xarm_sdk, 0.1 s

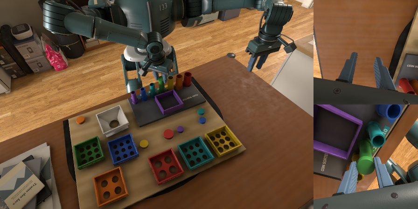R 317 0 127, -15 13 -98, -65 -76 0, 32. L 424 369 196, 1 1 -100, 10 -100 -1, 33. Base. Camera 913 -119 683, -63 9 -77, 21 98 -5
right.set_servo_cartesian([317.0, -0.2, 126.9, -179.9, 11.5, -40.3])
right.set_gripper_position(244)
left.set_servo_cartesian([424.1, 369.2, 196.4, -179.7, -0.4, 5.5])
left.set_gripper_position(252)
base.move(0.0, 0.0, 0.0)

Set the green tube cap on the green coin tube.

right.set_servo_cartesian([314.6, 1.3, 126.0, -179.9, 11.1, -40.1])
right.set_gripper_position(0)
left.set_servo_cartesian([424.0, 369.1, 196.4, -179.7, -0.4, 5.5])
base.move(-0.1, -0.1, 0.0)
